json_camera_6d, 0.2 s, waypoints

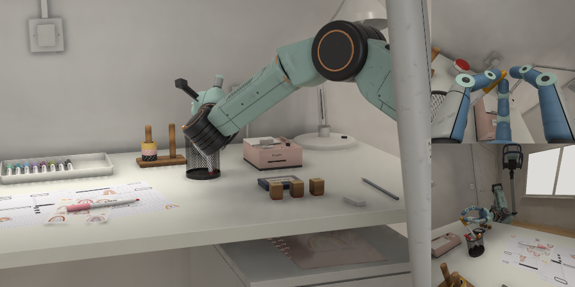R 1 -113 1661, 7 -36 93, 94 -28 -18, 13, tips 0 -12 146, 17 10 147, -10 7 149. Camera 423, -2 -98 -21
{"arm": {"position": [0.001, -0.113, 1.661], "rotation": [-0.325, -0.892, -0.315, 0.943, -0.281, -0.177], "gripper": 0.013, "thumb": [0.000, -0.012, 0.146], "index": [0.017, 0.010, 0.147], "middle": [-0.010, 0.007, 0.149]}}

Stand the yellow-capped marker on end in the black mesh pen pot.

{"arm": {"position": [-0.003, -0.084, 1.658], "rotation": [-0.325, -0.892, -0.315, 0.943, -0.281, -0.178], "gripper": 0.000, "thumb": [0.000, -0.007, 0.144], "index": [0.017, 0.010, 0.147], "middle": [-0.003, -0.002, 0.144]}}
